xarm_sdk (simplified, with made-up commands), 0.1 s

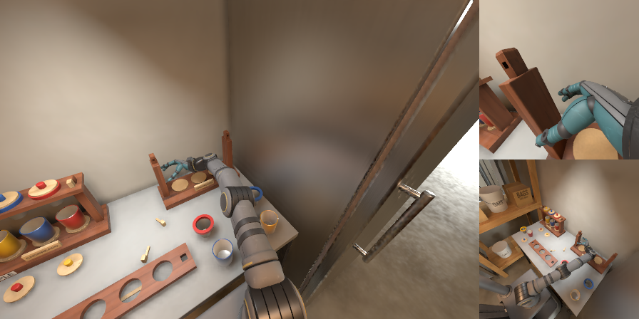R 712 55 136, -2 92 -39, 100 2 1, 80, tips 13 -6 104, 20 89 104, 5 85 105. Base. Camera 13 112 711, 66 -42 -62, -54 -84 0
arm.set_servo_cartesian([712.0, 54.6, 135.9, 178.8, -67.1, 92.5])
arm.set_gripper_position(844)
arm.move_thumb(13.0, -6.0, 104.0)
arm.move_index(20.2, 88.7, 104.5)
arm.move_middle(5.0, 84.6, 105.0)
base.move(0.0, 0.0, 0.0)

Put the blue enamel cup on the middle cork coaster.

arm.set_servo_cartesian([680.8, 28.3, 141.6, 177.8, -65.2, 97.4])
arm.set_gripper_position(850)
arm.move_thumb(13.1, -9.4, 104.0)
arm.move_index(20.2, 89.5, 104.1)
arm.move_middle(5.0, 87.8, 105.0)
base.move(0.1, 0.1, 0.0)
